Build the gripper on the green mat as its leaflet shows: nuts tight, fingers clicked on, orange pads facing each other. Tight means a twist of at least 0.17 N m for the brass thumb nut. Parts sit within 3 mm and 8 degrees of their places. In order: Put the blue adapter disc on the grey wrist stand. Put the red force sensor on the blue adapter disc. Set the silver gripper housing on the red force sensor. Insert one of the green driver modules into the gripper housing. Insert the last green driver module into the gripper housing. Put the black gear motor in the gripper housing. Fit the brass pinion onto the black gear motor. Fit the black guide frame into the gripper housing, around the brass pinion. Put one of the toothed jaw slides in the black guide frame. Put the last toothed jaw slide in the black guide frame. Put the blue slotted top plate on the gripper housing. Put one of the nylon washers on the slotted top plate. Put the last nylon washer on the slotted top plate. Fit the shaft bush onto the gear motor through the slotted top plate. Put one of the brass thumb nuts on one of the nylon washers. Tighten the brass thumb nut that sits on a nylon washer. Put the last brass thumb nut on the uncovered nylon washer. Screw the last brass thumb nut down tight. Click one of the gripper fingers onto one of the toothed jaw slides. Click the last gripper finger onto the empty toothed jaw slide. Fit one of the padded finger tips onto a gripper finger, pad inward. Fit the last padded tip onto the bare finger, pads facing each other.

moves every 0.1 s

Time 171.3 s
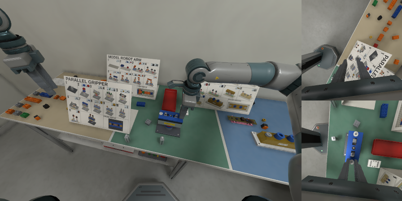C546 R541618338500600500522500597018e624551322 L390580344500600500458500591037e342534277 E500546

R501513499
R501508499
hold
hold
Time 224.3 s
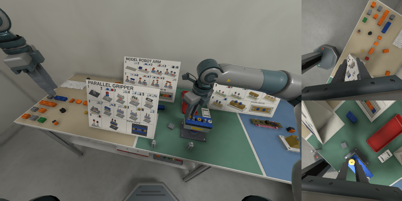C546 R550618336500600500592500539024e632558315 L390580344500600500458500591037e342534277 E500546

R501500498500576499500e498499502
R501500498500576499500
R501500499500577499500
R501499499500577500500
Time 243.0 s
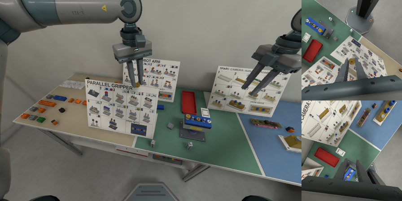C546 R609579343500600500522500403035e658543279 L485576350501600500415501447024e403510327 E500546

B493467500
B491458500
B490451500
B489445500
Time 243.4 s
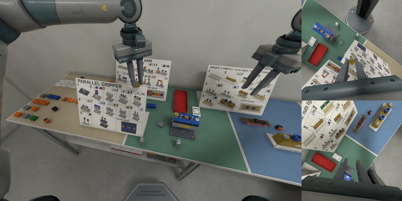C546 R609579343500600500522500403035e657543280 L484575350500600500415500447024e402510328 E500546

L500499499 B487440500
B486436500
B486433500
B486432500
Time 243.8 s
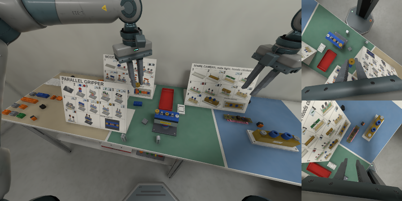C546 R609579343500600500522500403035e657543280 L484575350500600500415500447024e402510328 E500546

B486433500
B486436500
B487440500
B489445500
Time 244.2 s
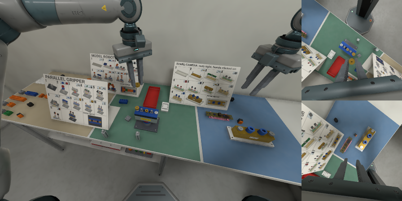C546 R609580344500600500522500403035e658543279 L484575350500600500415500447024e404510327 E500546

B490451499
B491458499
B493466500
B495476500
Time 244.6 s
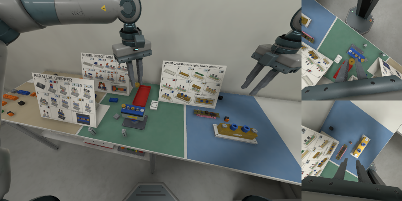C546 R608580344500600500522500403035e655543280 L484575350500600500415500447024e400510328 E500546

B497486500
hold
hold
hold
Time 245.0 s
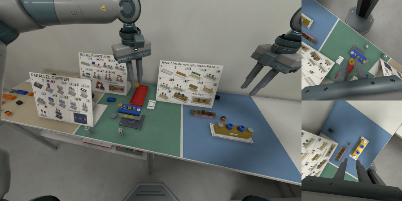C546 R608579344500600500522500403035e656543280 L483575350500600500415500447024e401510328 E500546

hold
hold
hold
hold
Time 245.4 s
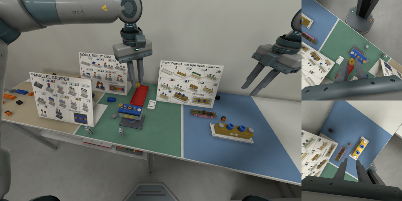C546 R609580343500600500522500403035e656543280 L484575350500600500415500447024e402510328 E500546

hold
L497513499500491500500
L497528499500480500500
L497548499500467500500
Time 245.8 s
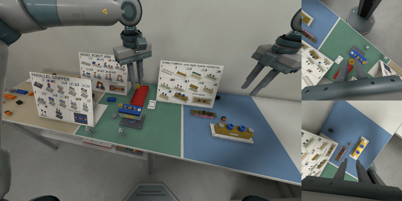C546 R609579344500600500522500403035e656543280 L484579350500600500420500440024e402511328 E500546

R500499499 L495561500500458500500
L494565500500455499500
L494564500500457499500
L496556499500467500500
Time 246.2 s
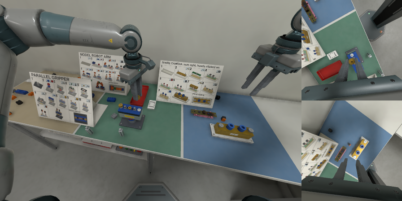C546 R609580344500600500522500403035e656543280 L483598350500600500455500411024e401518331 E500546

L497547498500479500500
L499535498
L499525499501496500500
L499515499
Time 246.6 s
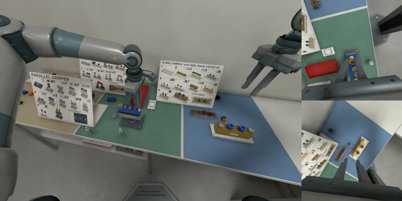C546 R609580344500600500522500403035e656543280 L482612350500600500472500404024e401525333 E500546

hold
hold
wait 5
L499500499
L499501498
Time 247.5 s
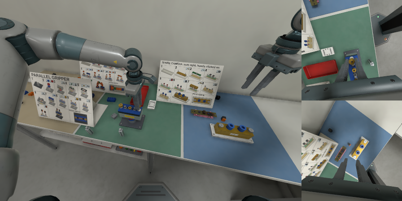C546 R609580344500600500522500403035e656543280 L482614350500600500473500404024e401526333 E500546

L499502498
L499502498
L499502499
L499502499e502500501
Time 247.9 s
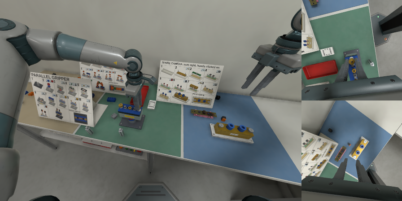C546 R609580344500600500522500403035e656543280 L482615350500600500472500404024e401526334 E500546

L500504499e502501501
L500505499e501501501
L500507499
R499499499 L499508499
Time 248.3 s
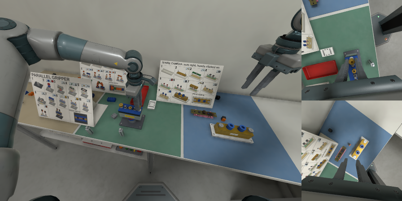C546 R609579344500600500522500403035e656543280 L483616350500600501472501404025e402526334 E500546

hold
hold
L498499498500499500500
hold
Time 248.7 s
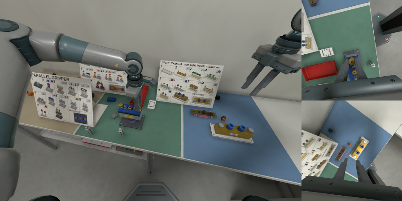C546 R609580343500600500522500403035e656543280 L483617350500600500473500404024e402527334 E500546

hold
L498499499
L498499499500513500500
L498499499500535500500
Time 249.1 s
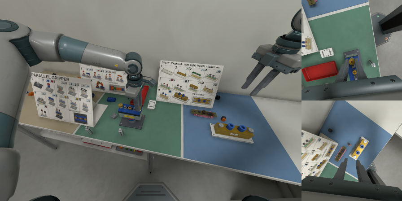C546 R609580343500600500522500403035e656543280 L483617350500600500467500406024e402527334 E500546

L498499499500557500500
L498499499500570500500
L498499499500575501500e499509502
L499499499500576501500
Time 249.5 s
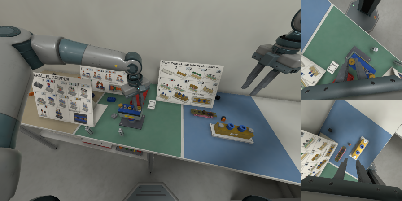C546 R609580343500600500522500403035e656543280 L482617350500600500412500453024e401530334 E500546

L499499499500576501500
L499499499500577500500e500509502
L499499499500577500500
L499499499500577500500
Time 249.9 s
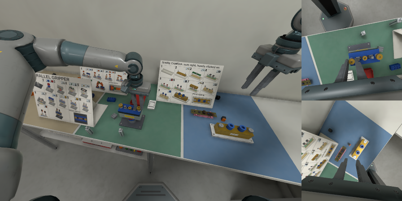C546 R609580343500600500522500403035e656543280 L483618350500600500406500534024e400533335 E500546

L499499499500577500500e498507501
L499499499500577500500
L499499499500577500500
L499499499500577500500
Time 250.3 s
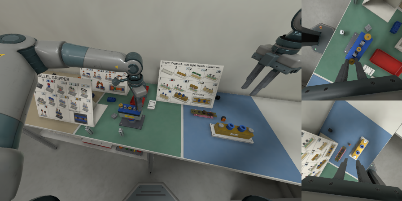C546 R609580343500600500522500403035e656543280 L483618350500600500454500589024e400535335 E500546

L499499499500577500500e500507501
L499499499500577500500
L499499499500577500500
L499499499500577500500
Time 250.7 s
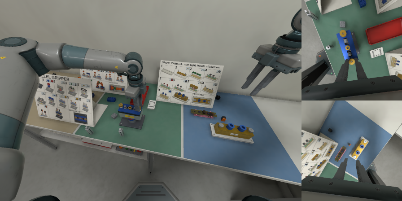C546 R609579343500600500522500403035e656543280 L483617350500600500546500589024e400537335 E500546

L499499499500577500500e500506501
L499499499500577500500
L499499499500577500500
L499499499500577500500
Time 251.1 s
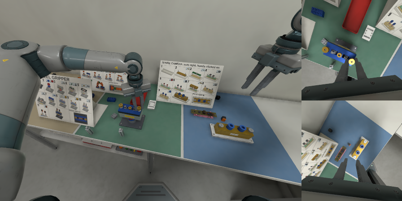C546 R609580343500600500522500403035e656543280 L483618350500600500597500524024e399540335 E500546

L499499499500577500500e501505501
L499499499501577500500
L499499499501577500500
L499499499501577500500
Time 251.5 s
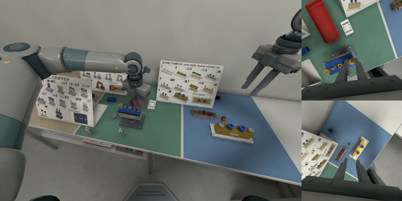C546 R609580343500600500522500403035e656543280 L483618350500600500582500443024e399541336 E500546

L499499499500564500500e502503501
L499498499500541500500
L499498499500520500500
hold
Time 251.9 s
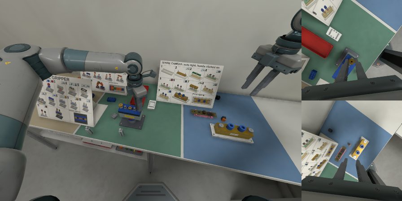C546 R609580343500600500522500403035e656543280 L483618350500600500549500413024e399542336 E500546

hold
hold
hold
L499499499500500500514
L499499499500500500507
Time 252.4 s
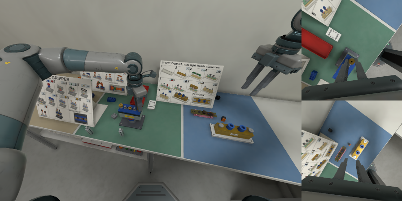C546 R609580343500600500522500403035e656543280 L483618350500600500548500412031e399542336 E500546

hold
hold
L499499498501497500500
L499499498501478500500
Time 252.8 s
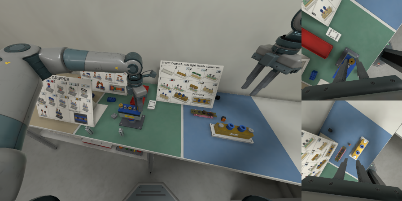C546 R609580343500600500522500403035e656543280 L483618350500600500548500412031e399542336 E500546

L499499498500455500500
L499499499500437500500
L499499499500429500500e501495500
L499499499500427500500
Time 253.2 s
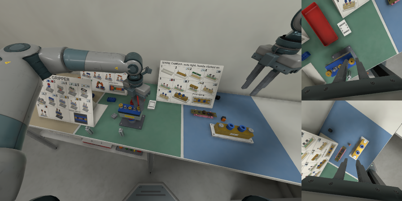C546 R609580343500600500522500403035e656543280 L483618350500600500588500452031e399541336 E500546

L499499499500426499500
L499499499500426499500
L498499499500425499500e502496500
L498499499500425500500
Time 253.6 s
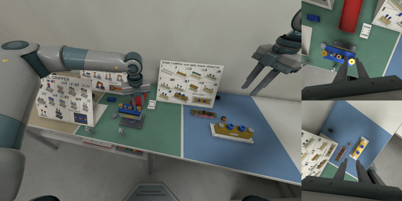C546 R609580343500600500522500403035e656543280 L483617350500600500595500531031e399540335 E500546

L499499499500425500500
L499499499500425500500e502494500
L499499499500425499500
L499499499500426499500
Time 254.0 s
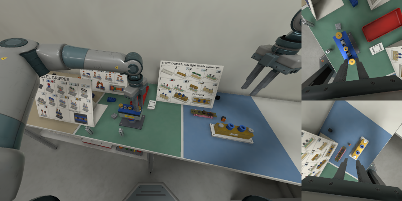C546 R609580343500600500522500403035e656543280 L482618350500600500541500591031e400538335 E500546

L499499499500426499500e503495500
L499499499500426500500
L499499499500425500500
L499499499500425500500e504493500
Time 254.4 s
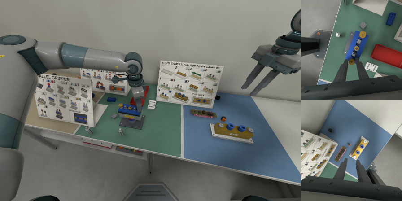C546 R609580343500600500522500403035e656543280 L483618350500600500472500596031e400536335 E500546

L499499499500425500500
L499499499500425500500
L499499499500425500500
L499499499501426500500e502491499
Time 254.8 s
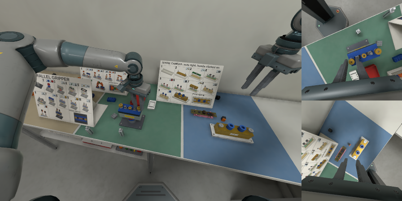C546 R609580343500600500522500403035e656543280 L482618350500600500406500534031e400534335 E500546

L499499499501426500500
L499499499500426500500
L499499498500425500500
L499499499500425500500e505491500
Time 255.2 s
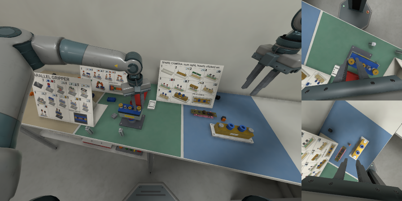C546 R609579343500600500522500403035e656543280 L482617350500600500411500455031e401530334 E500546

L499499499500429500500
L499499499500448500500
hold
hold
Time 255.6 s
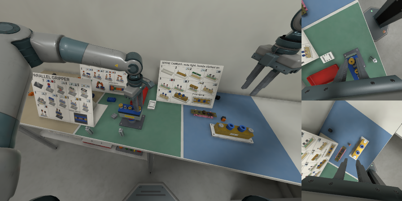C546 R609580343500600500522500403035e656543280 L483617350500600500455500411031e402528334 E500546

hold
hold
hold
L499499499500500500487
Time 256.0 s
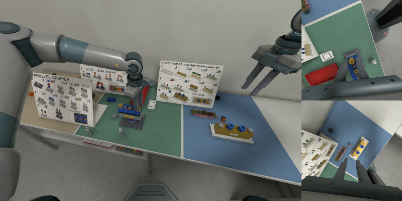C546 R609580343500600500522500403035e656543280 L483617350500600500458500409031e402528334 E500546

hold
hold
hold
L499499499501512500493
L499500499501535500504
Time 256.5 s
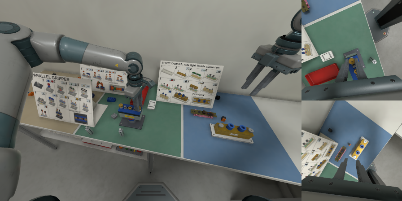C546 R609580343500600500522500403035e656543280 L483617350500600500456500410024e402528334 E500546

L499500499500556500500
L499500499500569500500e497508501
L499500499500574500500
L499500499500575500500
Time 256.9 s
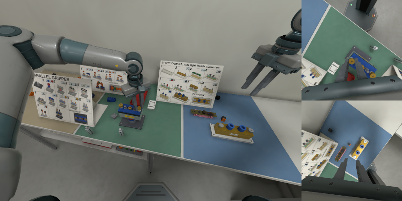C546 R609580343500600500522500403035e656543280 L483617350500600500410500457024e401530335 E500546

L499500499500576500500
L499500498500576500500
L498500498500576500500e498509501
L498500498500576500500
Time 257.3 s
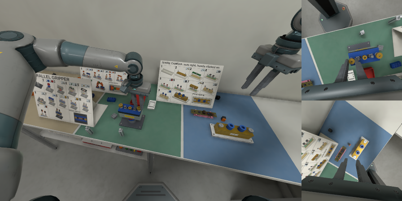C546 R609580343500600500522500403035e656543280 L483617350500600501408500538024e400534335 E500546

L498500499500576500500
L498500499500577500500e500507501
L498500499500577501500
L498500499500576501500
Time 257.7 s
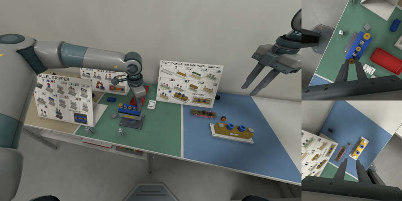C546 R609580343500600500522500403035e656543280 L483617350501600500467500594024e399535335 E500546

L498500499500576501500
L498500499500576500500
L498500499500576500500e500506501
L498500499500576500500
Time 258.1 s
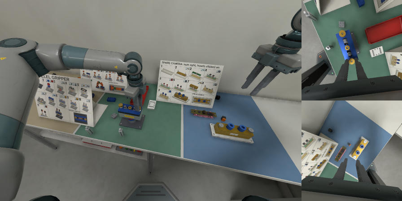C546 R609579344500600500522500403035e656543280 L483617350501600500548500588024e399538335 E500546

L498500499500576501500
L498500499501576501500
L498500500501576500500e501506501
L498500500500577500500
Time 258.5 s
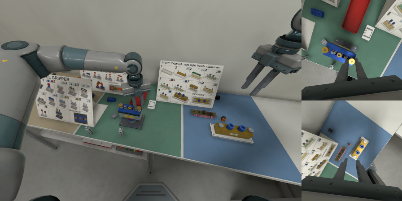C546 R609580344500600500522500403035e656543280 L483617350500600500597500523024e399540335 E500546

L498500500500577500500
L498500499501576501500
L499500499501576500500e502504501
L499499499501567500500
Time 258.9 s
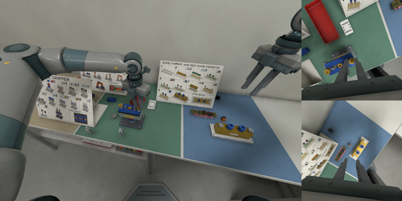C546 R609580344500600500522500403035e656543280 L483618350500600500582500443024e399542336 E500546

L499499499500546500500
hold
hold
L499499499500503500500
